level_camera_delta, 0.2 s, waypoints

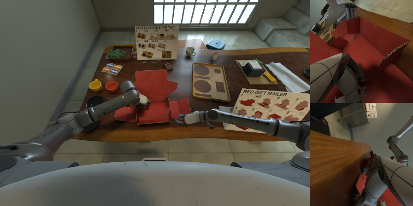R 189 733 345, -33 76 57, -91 -9 -40, 42, tips 12 10 130, 16 91 131, 7 47 80, -11 44 71. L -115 727 431, -32 94 10, -95 -31 -7, 0, tips 16 -29 126, 22 -43 127, 5 -41 109, -19 -127 127. Base. Head 0 57. Camera 756, 0 84 54, 100 0 0

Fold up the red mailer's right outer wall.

R480502496507485496499t500501501i500499500m500500500r500499500 L498508500498499504500t501494495i499505497m500504497r498503501 B500500500 E501500
